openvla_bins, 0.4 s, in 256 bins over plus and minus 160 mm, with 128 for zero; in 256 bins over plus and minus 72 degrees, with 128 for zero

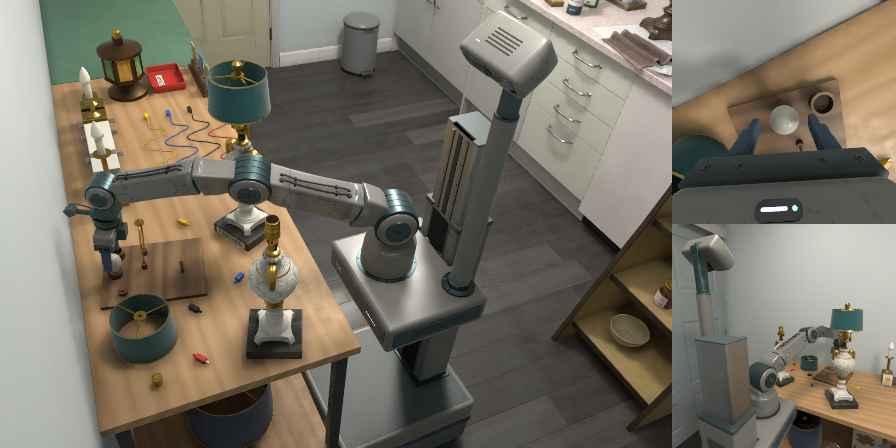R -588 85 1532, -17 73 66, -6 -67 74, 68. Base. Camera 1204, 5 -74 -67

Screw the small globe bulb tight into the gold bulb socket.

127 137 136 128 128 128 158 128 128 128
